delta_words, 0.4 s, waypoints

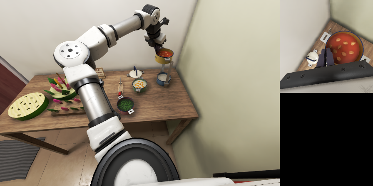R 110 326 626, 29 89 37, 77 1 -64, 4. Camera 1348, 0 77 64, 100 0 0

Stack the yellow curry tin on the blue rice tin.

R right 35 down 7 away 10 tipaway 0 close 4
